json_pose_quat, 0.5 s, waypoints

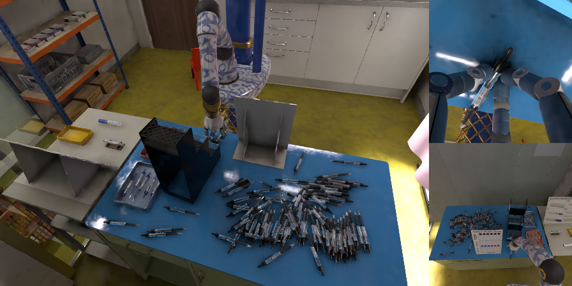R 495 128 15, 1 0 -100, -14 -99 0, 7, tips 0 -18 147, 7 5 147, -6 5 147. Base. Camera 1206 512 858, -60 -33 -73, -41 91 -7
{"arm": {"position": [0.495, 0.128, 0.015], "rotation": [0.001, -0.998, 0.068, -0.007], "gripper": 0.007, "thumb": [0.000, -0.018, 0.147], "index": [0.007, 0.005, 0.147], "middle": [-0.006, 0.005, 0.147]}, "base": [0.000, 0.000, 0.000]}

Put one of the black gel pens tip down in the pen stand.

{"arm": {"position": [0.543, 0.130, 0.186], "rotation": [0.105, -0.987, 0.053, -0.114], "gripper": 0.000, "thumb": [0.000, -0.012, 0.144], "index": [-0.001, -0.001, 0.143], "middle": [-0.001, 0.000, 0.143]}}
